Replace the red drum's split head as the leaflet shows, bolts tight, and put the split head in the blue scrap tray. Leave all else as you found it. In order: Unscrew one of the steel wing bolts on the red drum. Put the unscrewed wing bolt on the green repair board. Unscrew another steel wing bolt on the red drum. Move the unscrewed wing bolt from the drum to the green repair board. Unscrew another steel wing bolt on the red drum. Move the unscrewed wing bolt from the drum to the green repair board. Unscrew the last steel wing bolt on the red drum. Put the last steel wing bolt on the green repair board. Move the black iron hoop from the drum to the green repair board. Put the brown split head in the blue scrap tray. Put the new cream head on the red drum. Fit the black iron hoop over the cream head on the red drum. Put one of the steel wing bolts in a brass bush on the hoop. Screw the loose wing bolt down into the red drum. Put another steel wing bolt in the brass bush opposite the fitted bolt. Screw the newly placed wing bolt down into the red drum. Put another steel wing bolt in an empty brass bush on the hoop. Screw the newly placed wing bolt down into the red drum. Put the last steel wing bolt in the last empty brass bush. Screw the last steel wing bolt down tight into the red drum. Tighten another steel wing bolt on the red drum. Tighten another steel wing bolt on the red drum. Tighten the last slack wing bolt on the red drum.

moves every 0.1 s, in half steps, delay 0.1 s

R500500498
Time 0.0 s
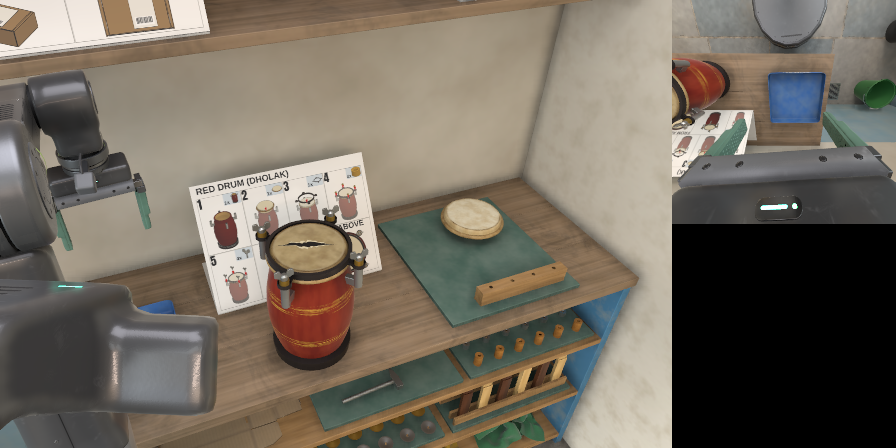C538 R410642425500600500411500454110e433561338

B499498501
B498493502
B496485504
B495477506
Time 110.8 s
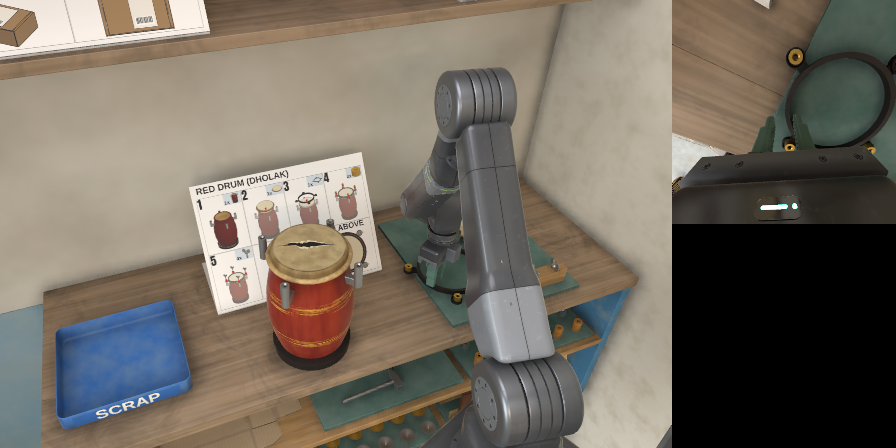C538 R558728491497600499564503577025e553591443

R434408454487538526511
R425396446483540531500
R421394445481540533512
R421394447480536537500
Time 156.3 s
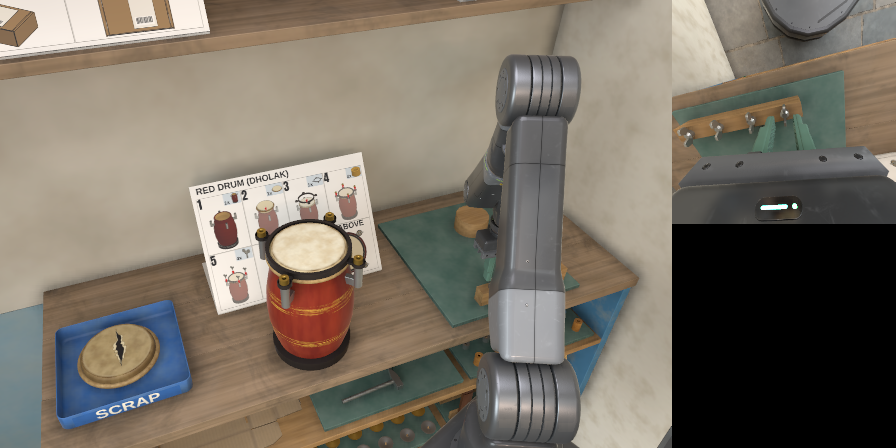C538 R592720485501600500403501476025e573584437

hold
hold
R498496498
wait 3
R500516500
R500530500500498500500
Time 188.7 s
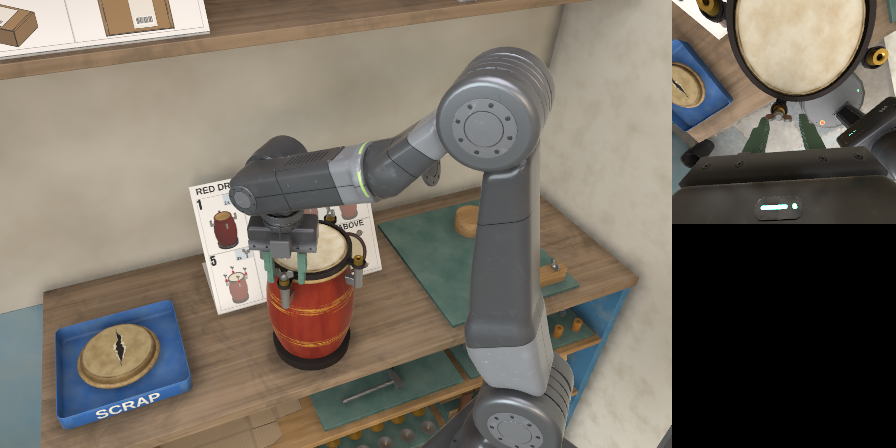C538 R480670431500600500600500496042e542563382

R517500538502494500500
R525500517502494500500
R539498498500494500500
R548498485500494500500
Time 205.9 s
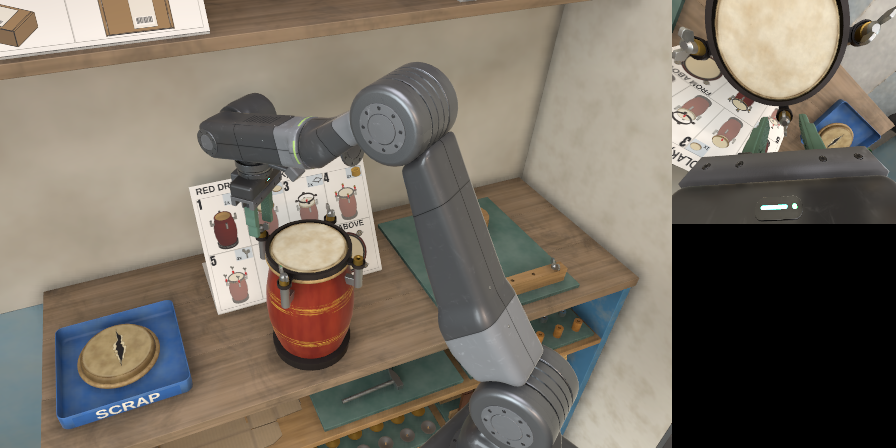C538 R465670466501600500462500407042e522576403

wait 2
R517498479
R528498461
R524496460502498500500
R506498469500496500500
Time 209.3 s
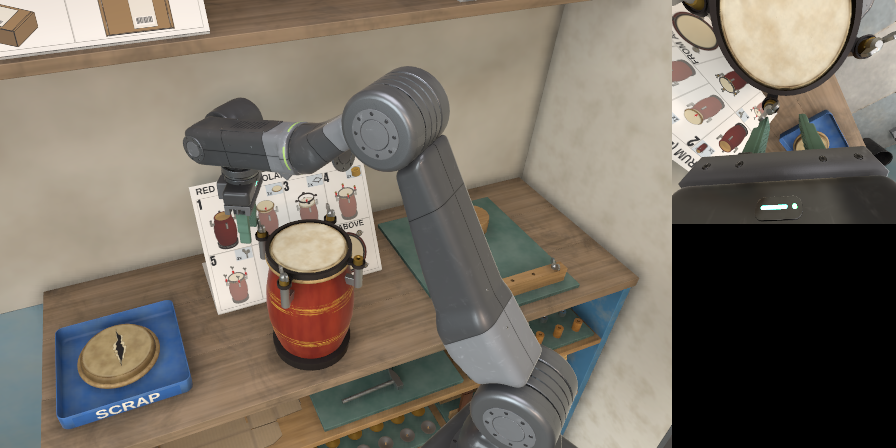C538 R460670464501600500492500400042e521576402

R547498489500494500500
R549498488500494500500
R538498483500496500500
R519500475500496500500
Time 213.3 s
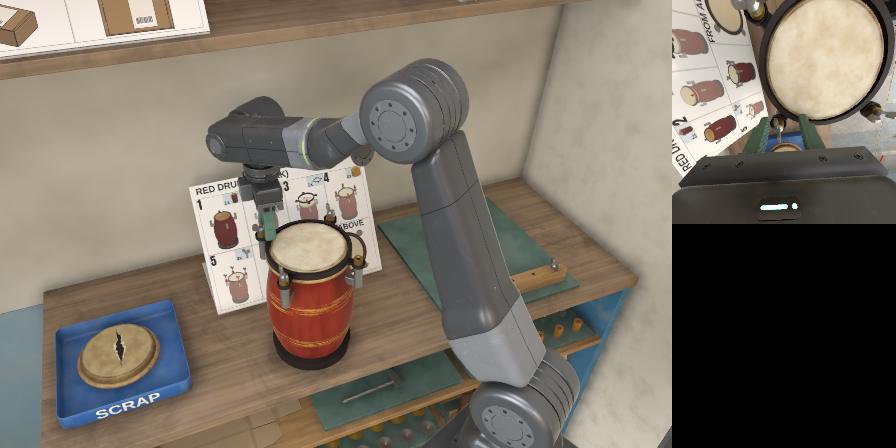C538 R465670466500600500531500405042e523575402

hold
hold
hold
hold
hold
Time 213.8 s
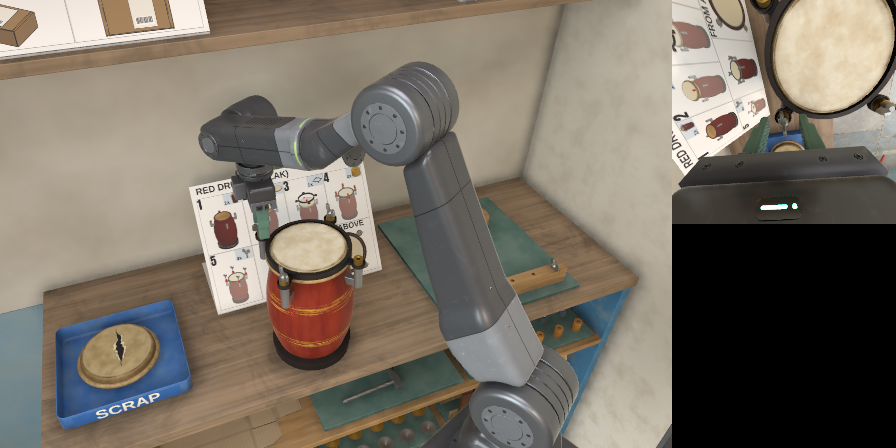C538 R465670466500600500531500405042e523575402

hold
R502484500500500500497
R502470500500500500488
R502466498
R504470499
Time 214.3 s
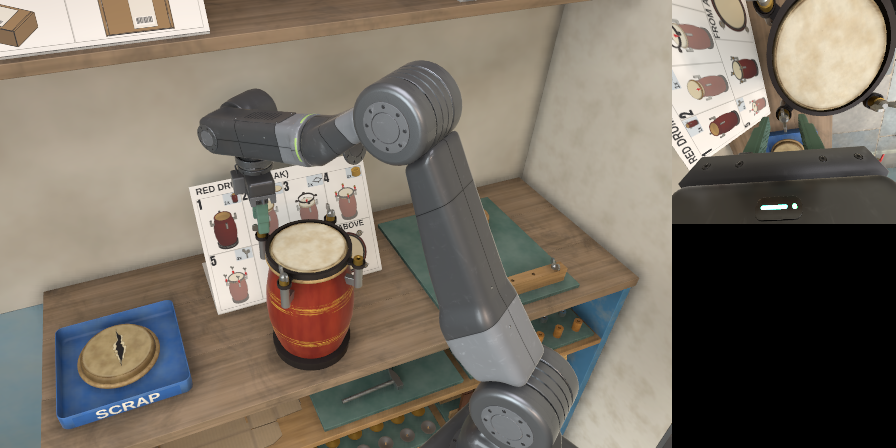C538 R465666466500600500531500405030e524574401

R522478504500510500500
R545486511500524500500
R578484520500544500500
R605480527500558500497
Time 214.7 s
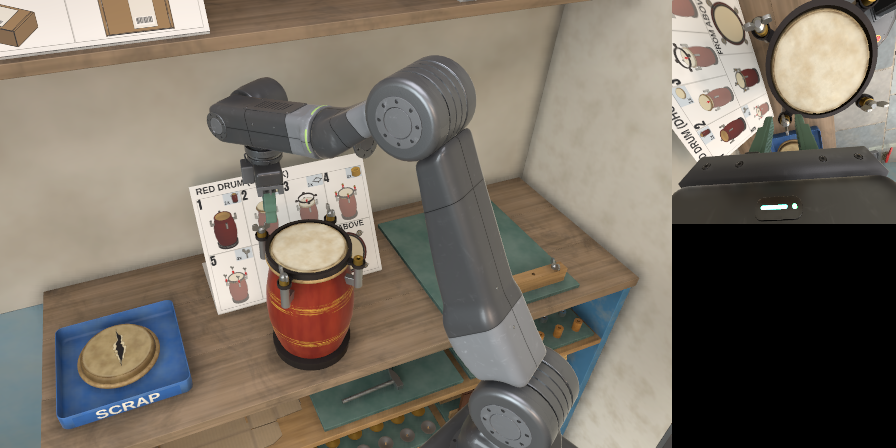C538 R474662468500600500513500401030e530572401

R618480530500564500500
R621482528500562500500
R621492528500556498500
R621504528500548498500
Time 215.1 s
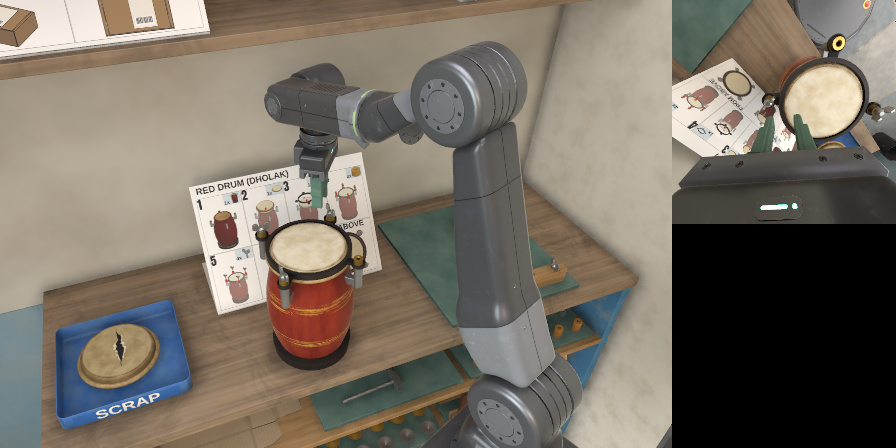C538 R500659475500600500468500405027e542567399

R621516527500540498500
R620522524500532498500
R618532522500524500500
R616538521500518500500
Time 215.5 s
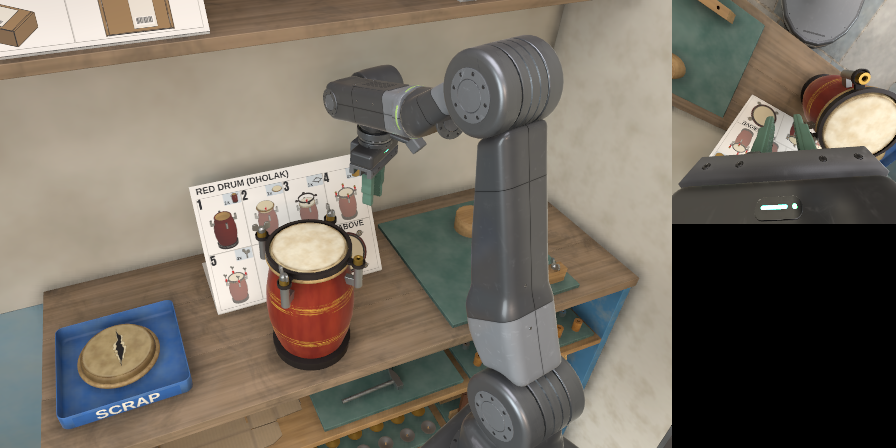C538 R526664481500600500445500417027e551566401

R614544521500512498500
R612550521500510498500
R610552520500510498500
R610552520500510498500
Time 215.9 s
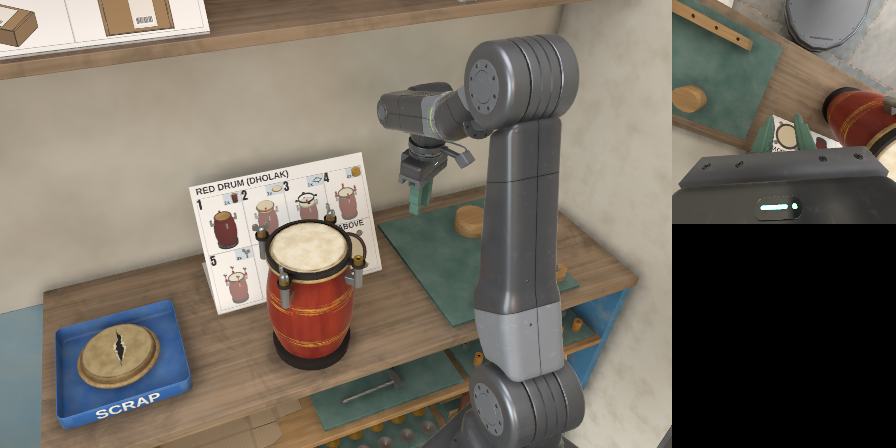C538 R550675487500600500437500422027e557567408

R611554518500514498500
R609554518500518498500
R608552520502520498500
R610552520502522500500
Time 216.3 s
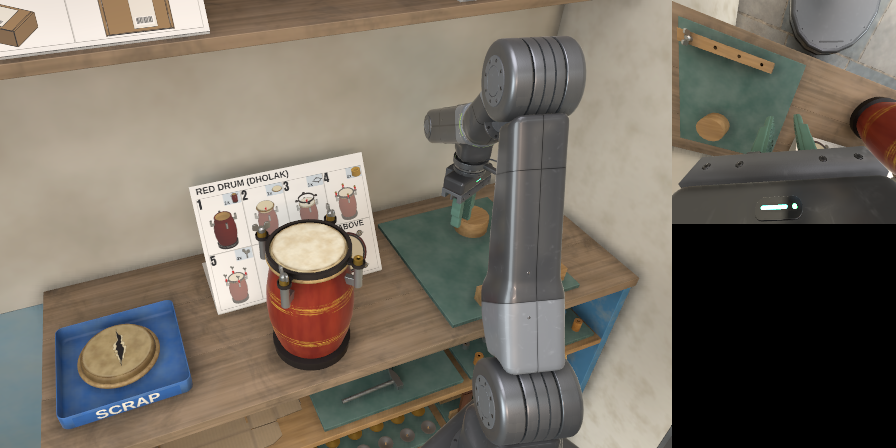C538 R574686491500600500428500431027e564571418

R611554518500524500500
R609554518500528498500
R609554518500530498500
R609552518500532498500
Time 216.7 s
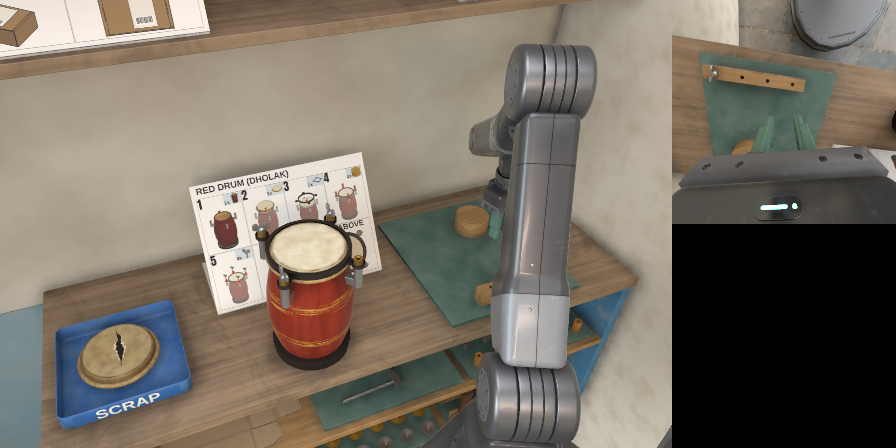C538 R599698496500600499415499447027e575579430

R609554518500534498500
R607554517500532498500
R601550516502530498500
R591546514502528498500
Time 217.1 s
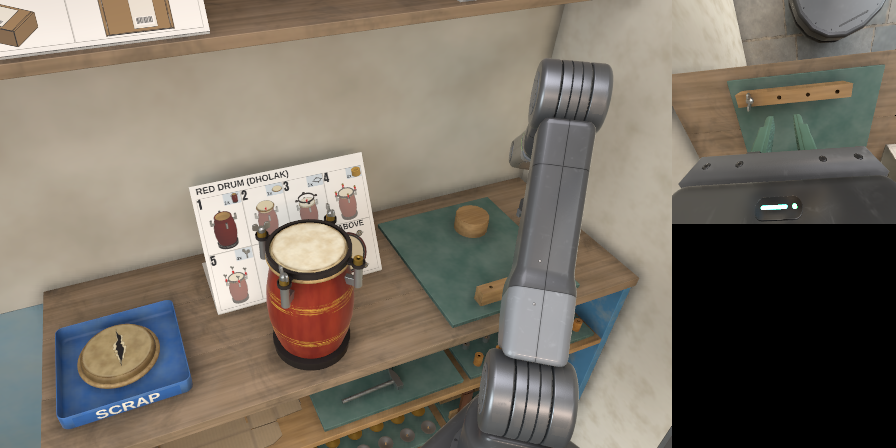C538 R622710500500600500405500469027e588589440

R571540512500522498500
R551536508500516500500
R526528503500510500500
R508520500
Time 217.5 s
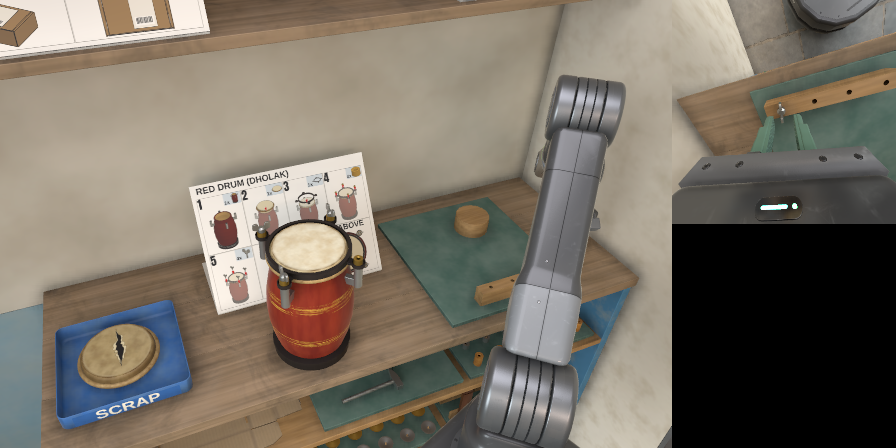C538 R634719502500600499402499482027e596597446

R498508500
hold
hold
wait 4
R496498497
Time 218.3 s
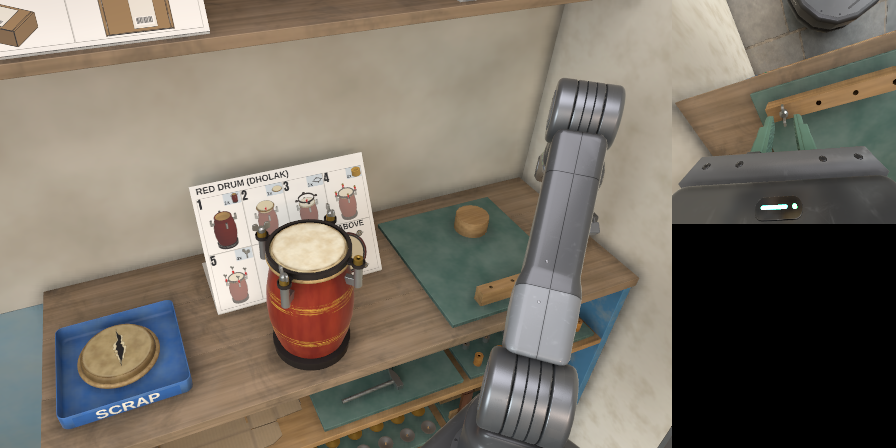C538 R634720502500600499402500482027e596598446

hold
hold
hold
R500516500500494500500
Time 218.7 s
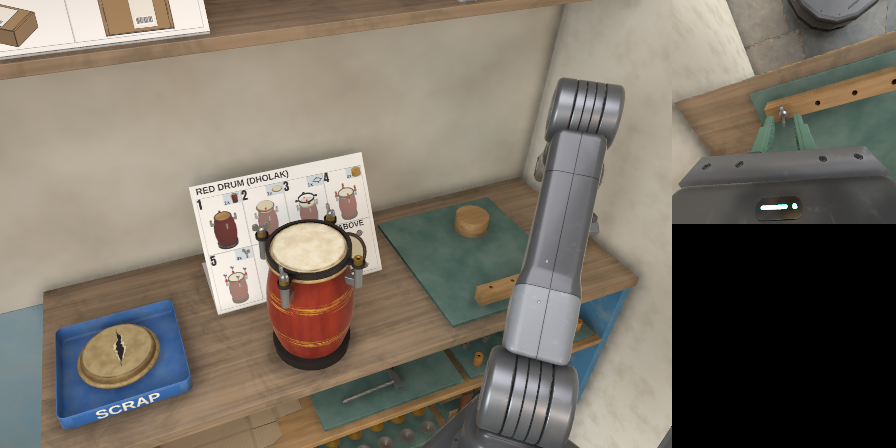C538 R633720502500600499402500482027e596597446

R500530500500488500500
R500534500
R500524498502496498500
R498514498
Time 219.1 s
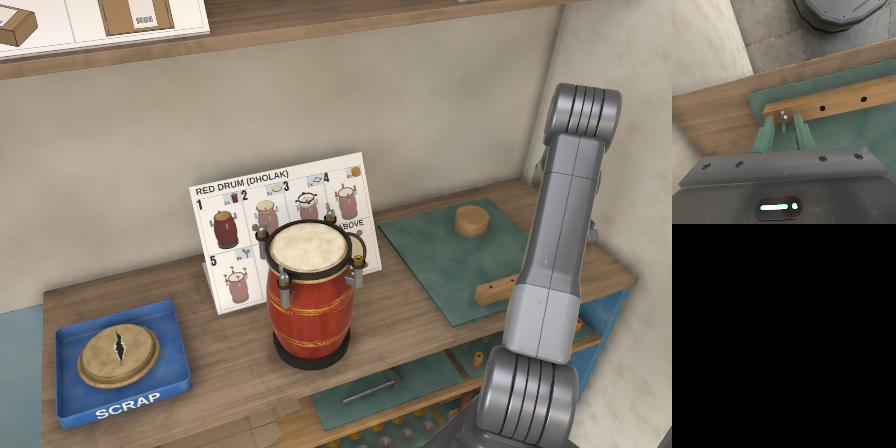C538 R634726503500600500403500476027e597601449

hold
hold
R500498498500500500473
hold
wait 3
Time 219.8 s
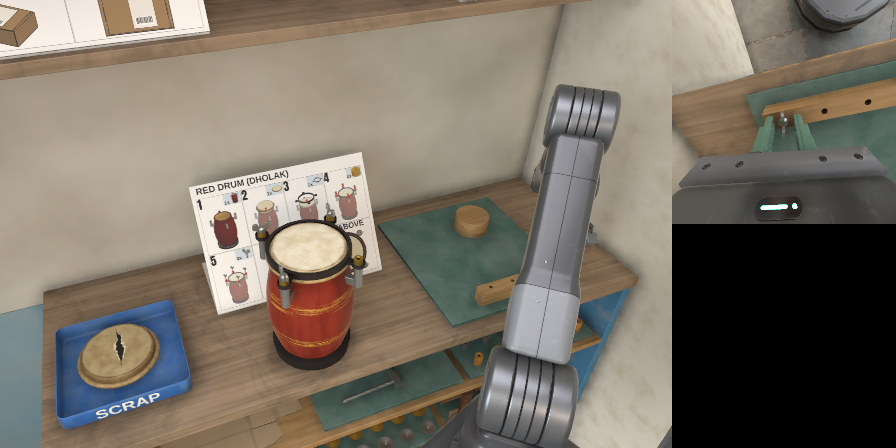C538 R634727503501600500403501476023e597601449

hold
hold
hold
R498484498
R498470498
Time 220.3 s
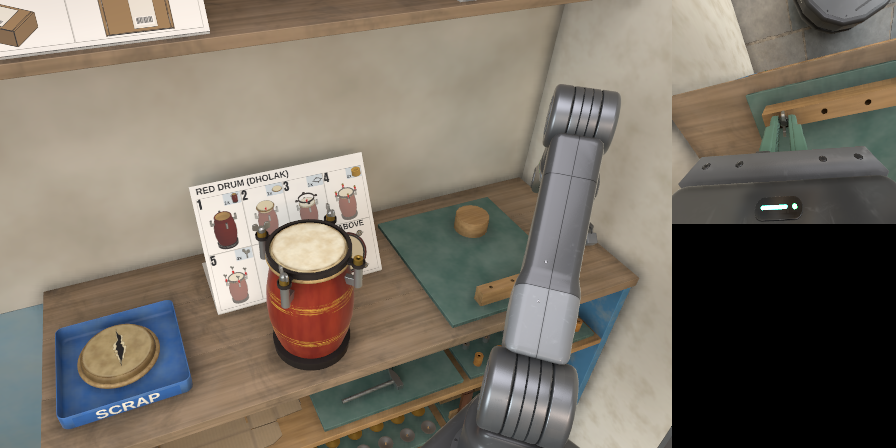C538 R634727503501600500403500476012e597601449

R498462498
R498460498
R495456497500502500500
R484452491500504500500
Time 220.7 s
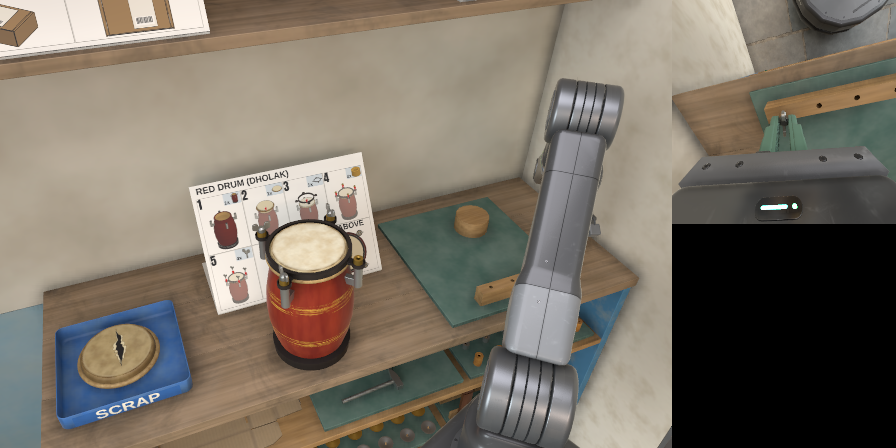C538 R633719503501600500403501476012e595596445

R452444474500508500500
R421436456500514500500
R402432448500518500500
R401432445500518502500
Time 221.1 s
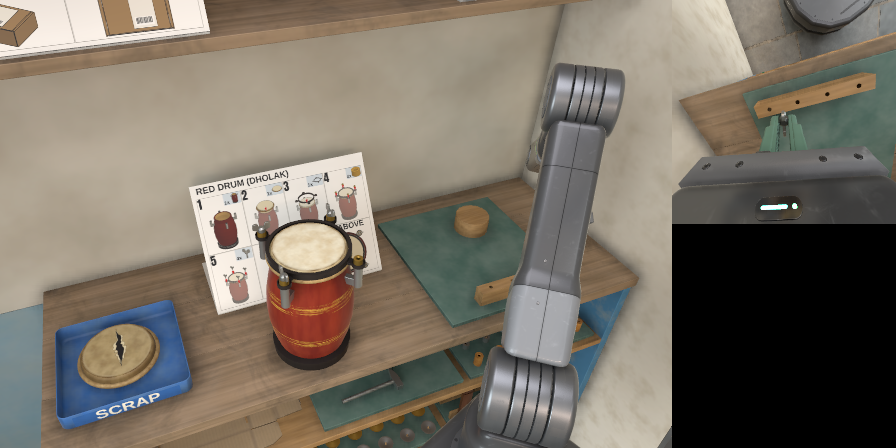C538 R621706496501600500401501484012e585583434

R401434445498518502500
R399434445498518502500
R397434444500518502500
R399434445500518500500
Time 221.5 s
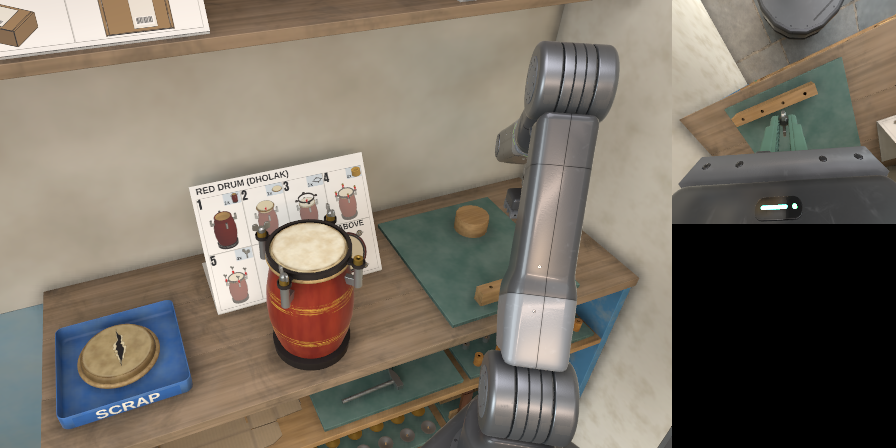C538 R599692484501600500400501498012e573571416

R399436445498518500500
R399436447498518502500
R399436447500520502500
R397438446500520502500
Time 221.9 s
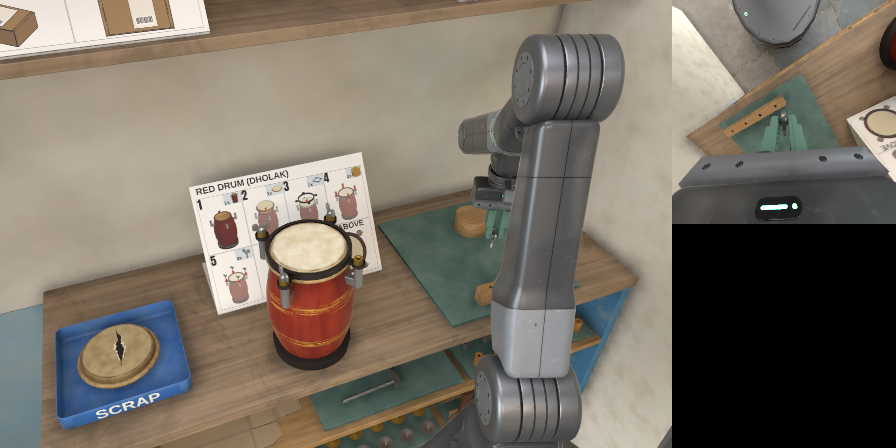C538 R578678473501600500401501511012e565563397

R397438446500520502500
R397438446500520502500
R394440448498522502500
R392446448498524502500
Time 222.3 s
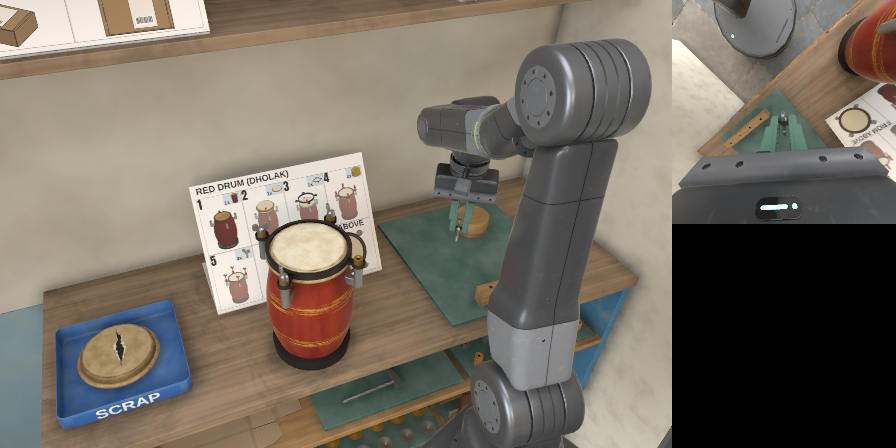C538 R555665461501600500404501527012e564560379

R388454451500526502500
R384464456500530502500
R387484463498528502500
R396504471498522502500
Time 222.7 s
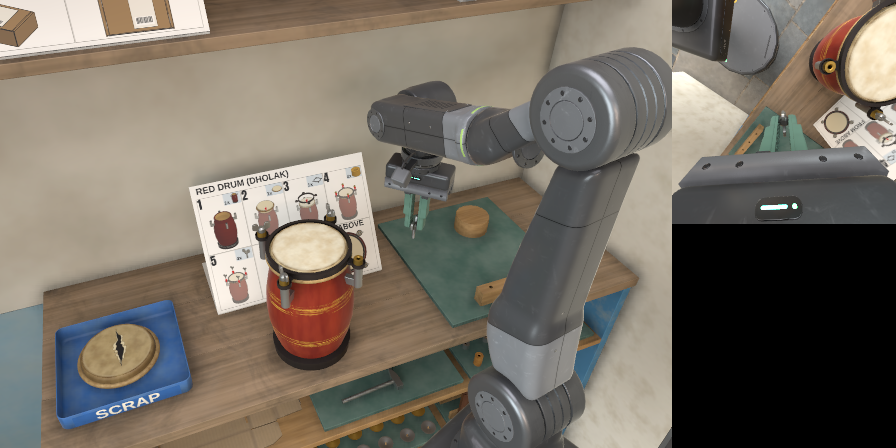C538 R531656450501600500411501546012e564559374

R412518480500514502500
R433522487500508502500
R457518491
R475512495
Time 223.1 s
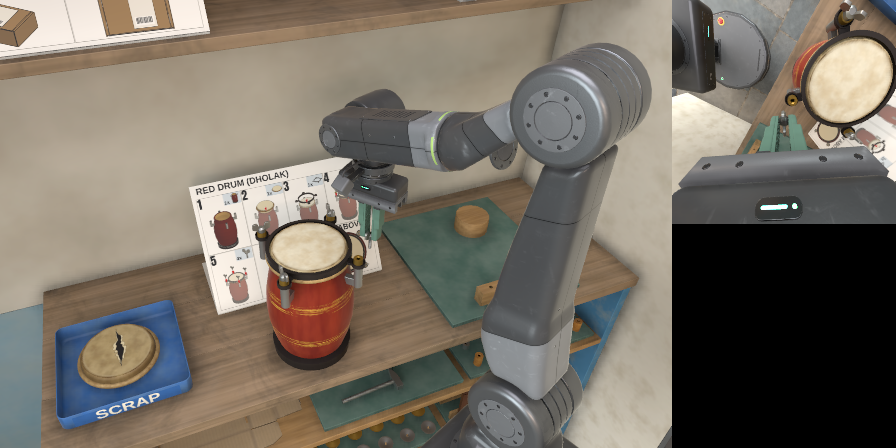C538 R514660446501600499416501554012e559560377

R488506498
hold
hold
hold
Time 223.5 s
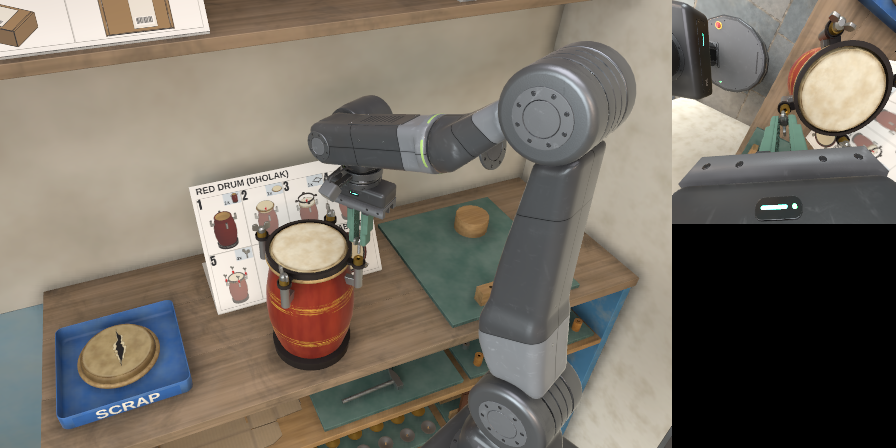C538 R512661446500600499416500554012e558560378

hold
hold
hold
R502500500
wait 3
R500504500
R500510500
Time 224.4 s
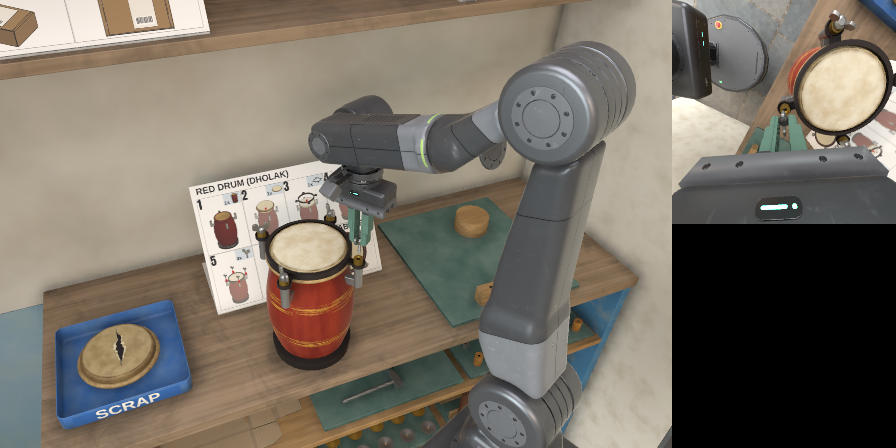C538 R512661446500600499416500554012e558560378

R500514500
R500514500
R500514500
R500514500
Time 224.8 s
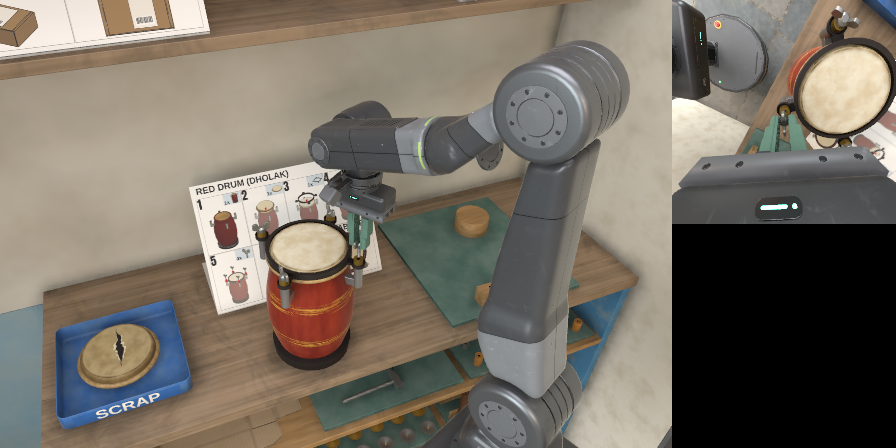C538 R512664446500600499416500554012e557560380

hold
hold
hold
R500506498
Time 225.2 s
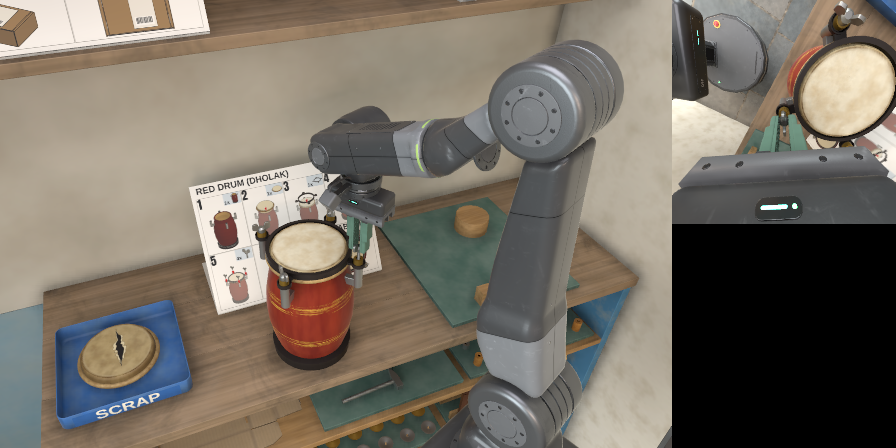C538 R512666446500600499416500554012e556560380

R502514498
R502518498
R500518498
R500512498
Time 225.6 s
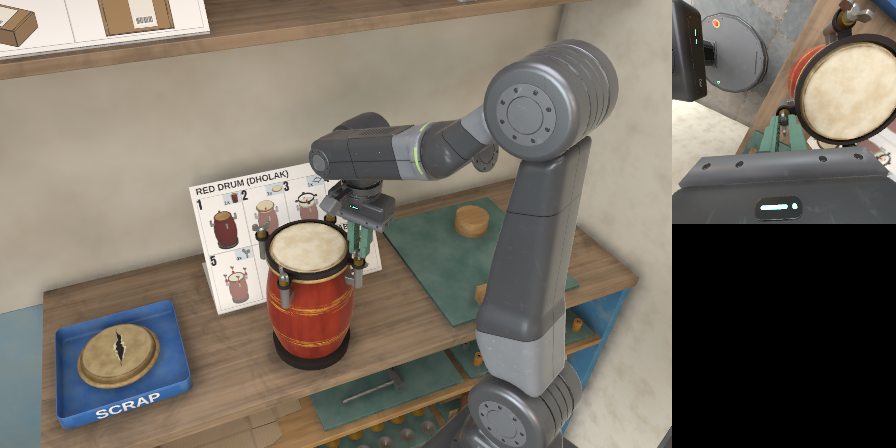C538 R512669446500600499416501554012e555561381

hold
hold
R500500500500500500530
hold
hold
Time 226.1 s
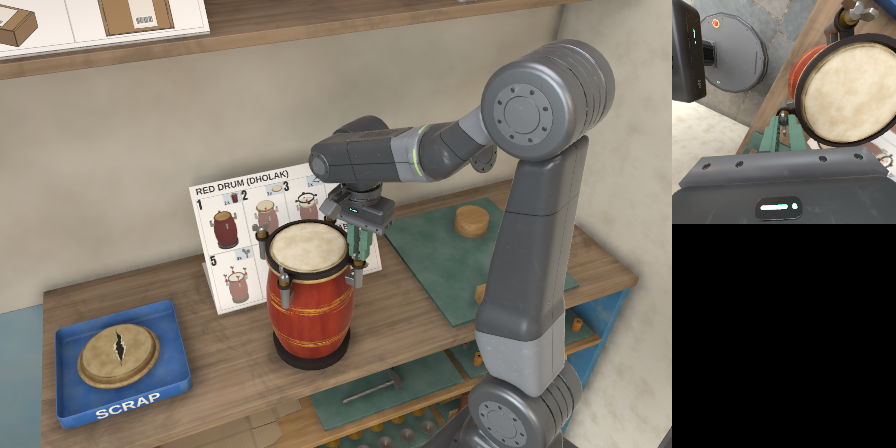C538 R512670446500600499416501554025e555561382

hold
hold
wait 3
R480498488
R462498478
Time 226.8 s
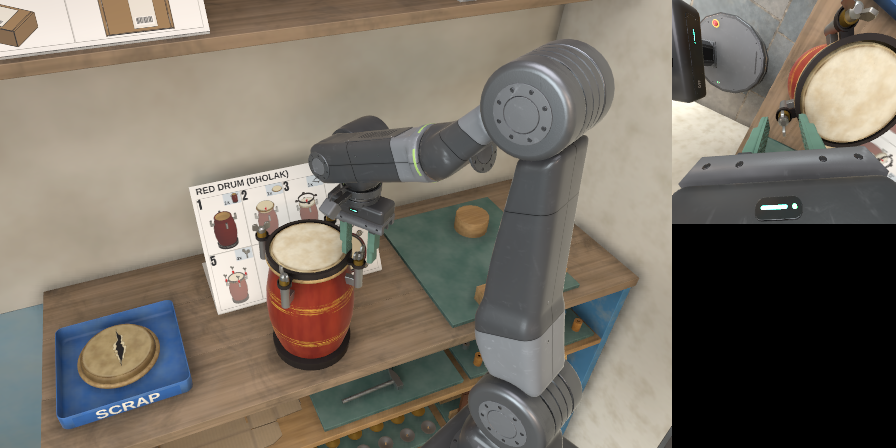C538 R512670446500600499416501554042e554561381

R460500484502498500500
R469500500500496500500
R472500519500494500500
R471500535500494500500
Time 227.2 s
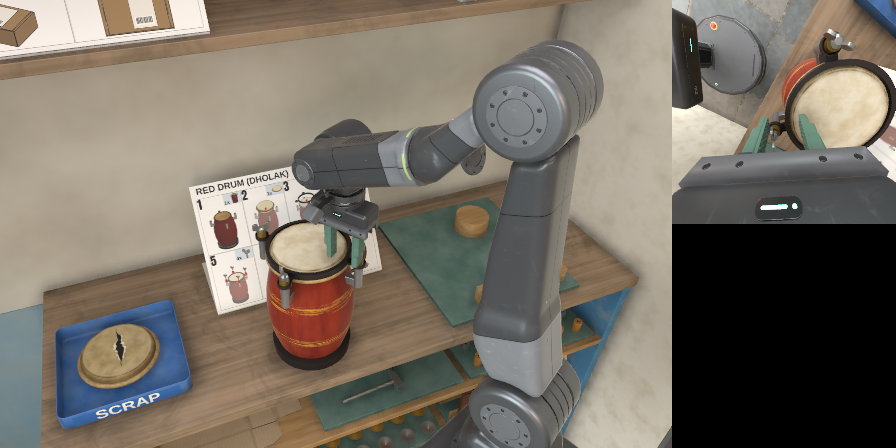C538 R504670444501600499415501552042e551562383

R487500536500494502500
R510498531500494502500
R527498530500494500500
R532498535502494500500
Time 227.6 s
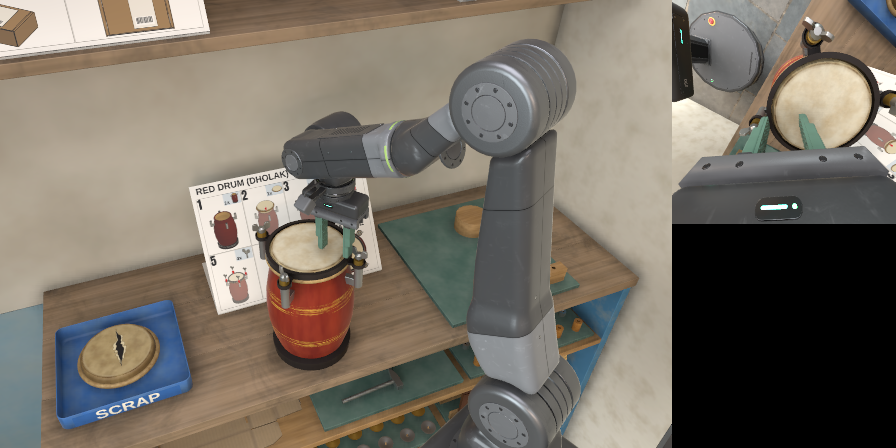C538 R502670451500600499412501548042e548563387

R530498522502494500500
R530500502500494500500
R535500478500494498500
R536500464500494498500
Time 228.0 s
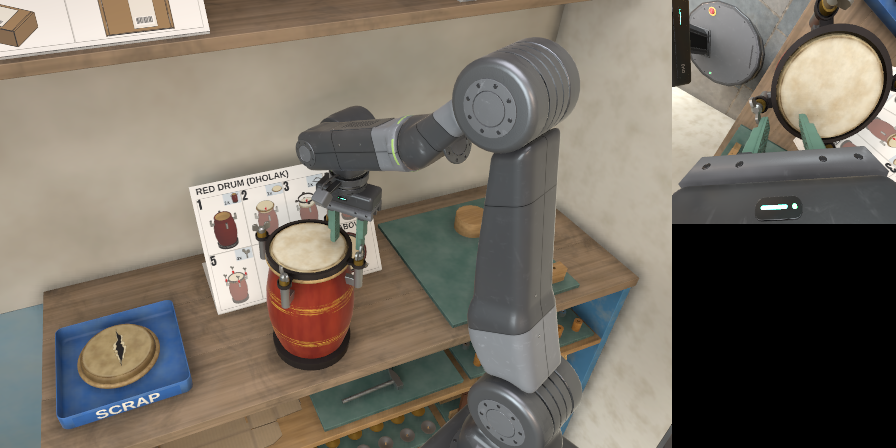C538 R508670454500600499410500544042e551562387

R516498460500494500500
R491498465500494500500
R477500461500494498500
R474500458500494500500
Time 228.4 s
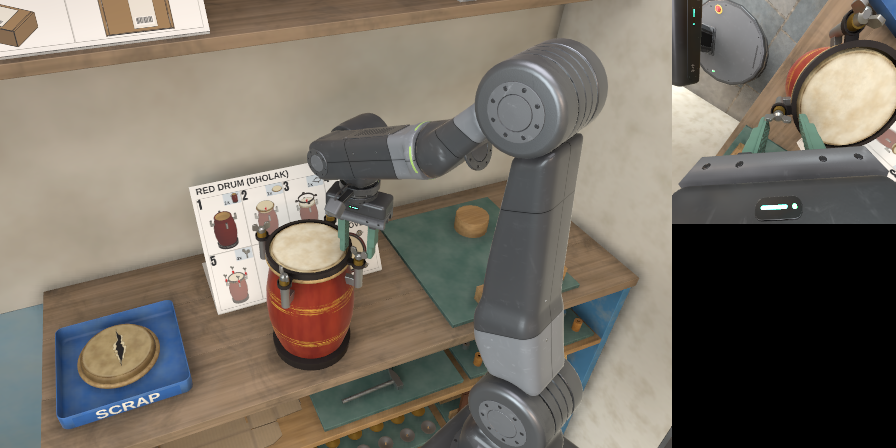C538 R510670447500600500408500540042e554561382

R475498471500494500500
R473500491498494500500
R465500513498494500500
R462500529500494502500
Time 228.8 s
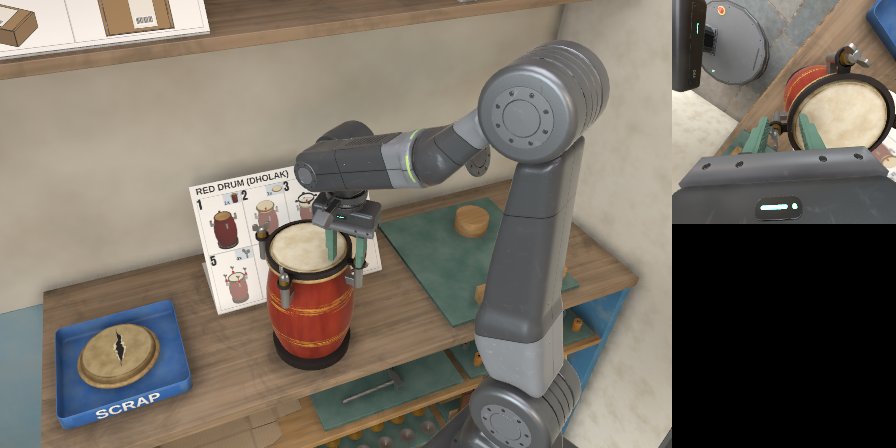C538 R505670442501600500407501536042e551561382

R481500533500494502500
R506500530500494500500
R519500537502494500500
R525500540500494500500
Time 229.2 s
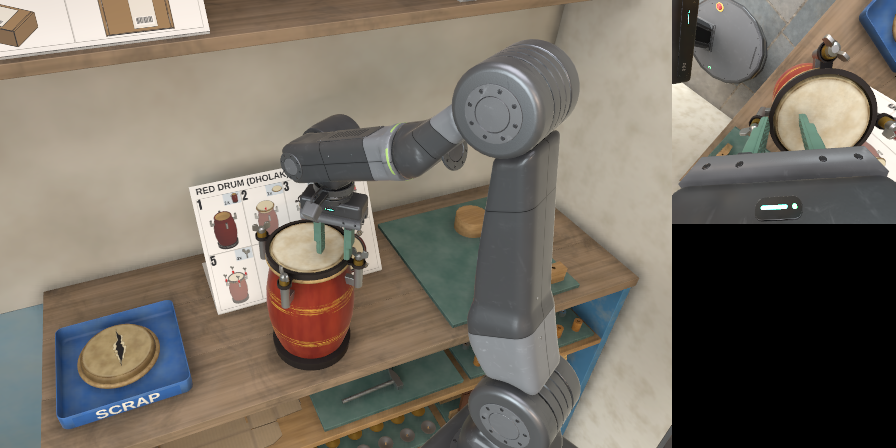C538 R502670449501600499405501532042e548563387

R527498528500494500500
R529498508502494500500
R536498485502494500500
R540500471500494500500
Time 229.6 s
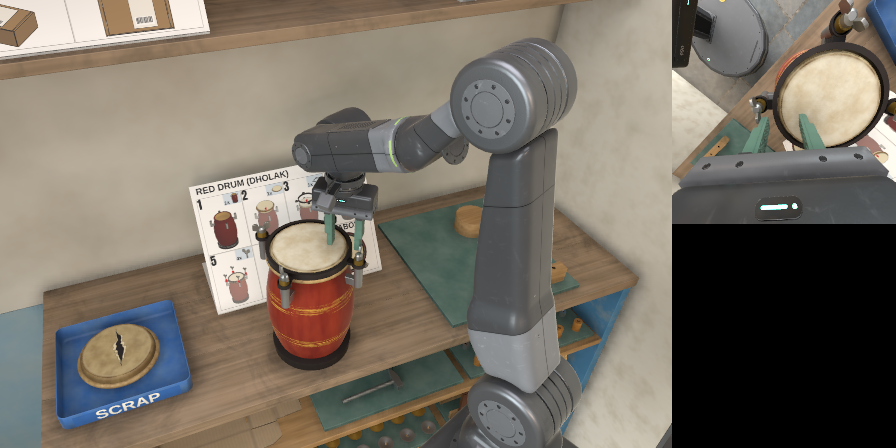C538 R507670453500600500404500527042e551562386

R523500466500494498500
R499498463500494498500
R486498456500494500500
R483498454500494500500
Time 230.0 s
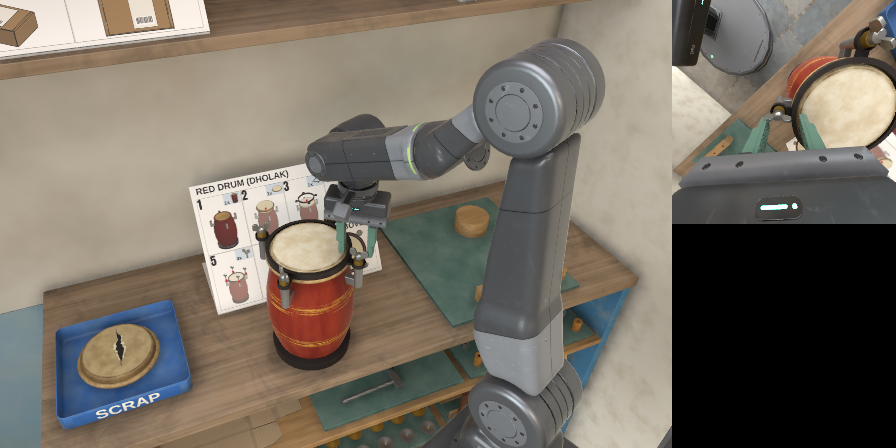C538 R510670447500600500403500523042e554561381

R478500465498494500500
R474500487498494500500
R464500507500494500500
R457500522500494500500
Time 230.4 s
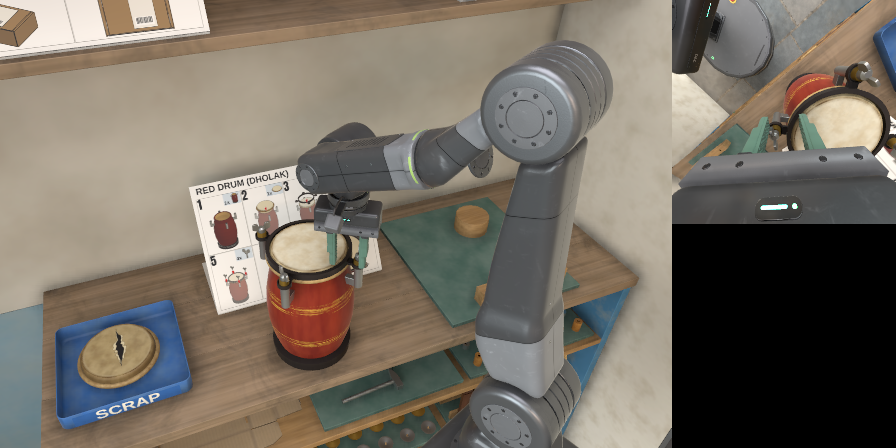C538 R505670441501600500402501518042e552561381

R474500529500494502500
R500500533500494502500
R515500538500494500500
R518500542500494500500
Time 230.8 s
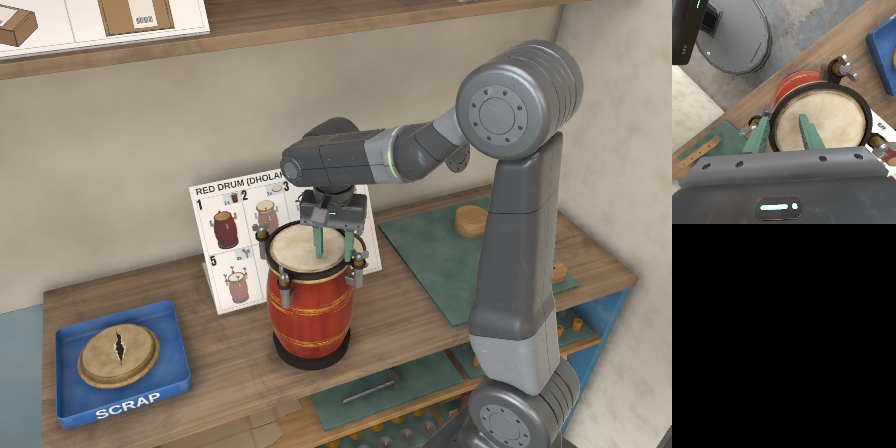C538 R501670447501600499401501514042e548562386

R520500533502494500500
R524498513502494500500
R538498491500494500500
R547498479500494500500
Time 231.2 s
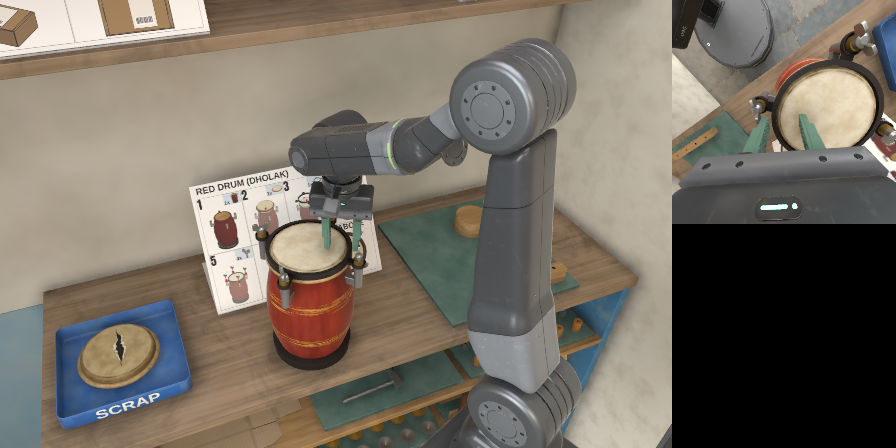C538 R505670452500600500400500510042e550562386

R531498469500494500500
R505498464500494500500
R493500456500494498500
R490500451500494498500
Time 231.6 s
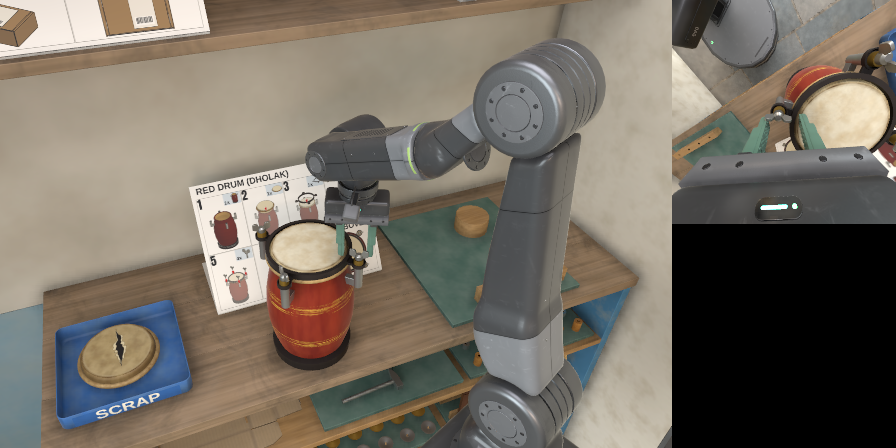C538 R510670446500600500400500505042e554561381

R485498462500494500500
R477498481500494500500
R463500501498494500500
R454500513498494500500
